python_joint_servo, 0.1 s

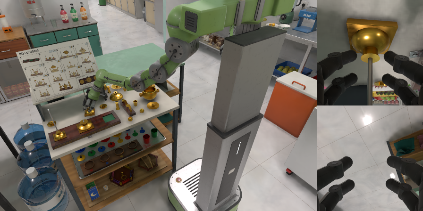R joints 44 -23 72 78 123 150 12, 390 -464 233, 22 -10 -97, 42 91 0, 45, tips 18 -31 147, 18 31 147, -18 30 147, -18 -31 147. L joints 25 36 4 45 130 76 126, 608 561 53, 15 55 -82, -96 27 0, 36, tips 18 26 146, 18 -26 146, -18 -26 147, -18 26 147. Torso joints 774. Base. Camera -589 724 901, 68 -41 -61, -53 -85 -3
right.servo_j([0.764, -0.406, 1.257, 1.367, 2.150, 2.619, 0.204])
right.gripper.move(0.045)
right.move_thumb(0.018, -0.031, 0.147)
right.move_index(0.018, 0.031, 0.147)
right.move_middle(-0.018, 0.030, 0.147)
right.move_ring(-0.018, -0.031, 0.147)
left.servo_j([0.433, 0.629, 0.078, 0.790, 2.268, 1.325, 2.193])
left.gripper.move(0.036)
left.move_thumb(0.018, 0.026, 0.146)
left.move_index(0.018, -0.026, 0.146)
left.move_middle(-0.018, -0.026, 0.147)
left.move_ring(-0.018, 0.026, 0.147)
torso.move(0.774)
base.move(0.000, 0.000, 0.000)

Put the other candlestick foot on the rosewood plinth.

right.gripper.move(0.046)
right.move_middle(-0.018, 0.031, 0.147)
right.move_ring(-0.018, -0.032, 0.147)
left.servo_j([0.439, 0.655, 0.056, 0.758, 2.277, 1.288, 2.215])
left.gripper.move(0.035)
left.move_thumb(0.019, 0.026, 0.146)
left.move_index(0.018, -0.026, 0.147)
